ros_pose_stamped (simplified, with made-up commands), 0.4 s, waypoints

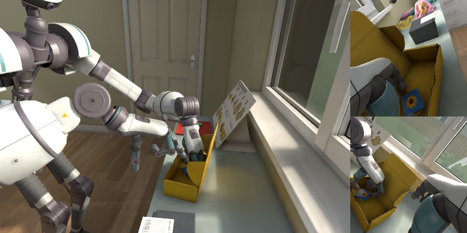R 682 -203 996, 18 9 -98, 88 43 20, 85, tips 22 -14 152, 22 129 153, 9 54 93. L 741 8 831, 0 -1 -100, -60 80 0, 36, tips 23 -19 141, 23 -97 142, 9 -54 93. Base. Camera 858 -682 1346, -24 89 -39, 96 27 1
right_pose: {position: {x: 0.6822, y: -0.2032, z: 0.9962}, orientation: {x: 0.528, y: 0.843, z: 0.088, w: 0.053}}
right_gripper: {position: 0.0852}
right_thumb: {thumb_x: 0.0216, thumb_y: -0.0138, thumb_z: 0.1518}
right_index: {index_x: 0.0221, index_y: 0.1294, index_z: 0.1529}
right_middle: {middle_x: 0.0088, middle_y: 0.0542, middle_z: 0.0929}
left_pose: {position: {x: 0.7413, y: 0.0081, z: 0.8311}, orientation: {x: 0.314, y: -0.949, z: 0.002, w: 0.002}}
left_gripper: {position: 0.0357}
left_thumb: {thumb_x: 0.0230, thumb_y: -0.0194, thumb_z: 0.1406}
left_index: {index_x: 0.0230, index_y: -0.0970, index_z: 0.1423}
left_middle: {middle_x: 0.0087, middle_y: -0.0540, middle_z: 0.0926}
base: {forward: 0.0000, left: 0.0000, turn_left: 0.000}

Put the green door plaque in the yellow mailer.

right_pose: {position: {x: 0.6821, y: -0.2031, z: 0.9965}, orientation: {x: 0.528, y: 0.843, z: 0.088, w: 0.053}}
right_gripper: {position: 0.0851}
right_thumb: {thumb_x: 0.0213, thumb_y: -0.0132, thumb_z: 0.1518}
left_pose: {position: {x: 0.7138, y: 0.0378, z: 0.8939}, orientation: {x: 0.314, y: -0.949, z: 0.002, w: 0.002}}
left_gripper: {position: 0.0303}
left_thumb: {thumb_x: 0.0235, thumb_y: -0.0214, thumb_z: 0.1370}
left_index: {index_x: 0.0237, index_y: -0.0939, index_z: 0.1379}
left_middle: {middle_x: 0.0087, middle_y: -0.0540, middle_z: 0.0936}
base: {forward: -0.0001, left: 0.0000, turn_left: 0.000}
